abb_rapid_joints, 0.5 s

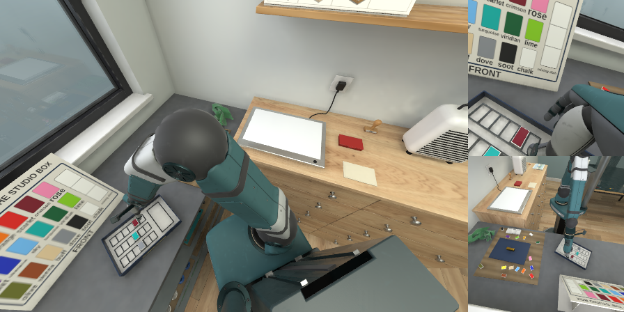R joints -56 25 122 -2 38, 326 446 62, -27 26 -93, 89 43 -14, 27, tips 15 20 124, 13 80 126, 7 44 74. Torso joints 567. Base. Camera 7 145 710, 54 -22 -81, -37 -93 0
MoveAbsJ [-55.6,25.0,122.1,-1.7,37.7], vmax, fine, tool0;
g_MoveTo 27.1;
Set_thumb [14.6,19.8,124.5];
Set_index [13.4,80.3,125.9];
Set_middle [6.7,43.6,73.8];
Set_torso [567.4];
Set_base [0.0,0.0,0.0];

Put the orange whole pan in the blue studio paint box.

MoveAbsJ [-42.3,32.0,106.7,8.0,16.4], vmax, fine, tool0;
g_MoveTo 25.5;
Set_thumb [14.7,19.0,124.5];
Set_index [15.4,74.9,125.5];
Set_middle [6.6,43.6,74.0];
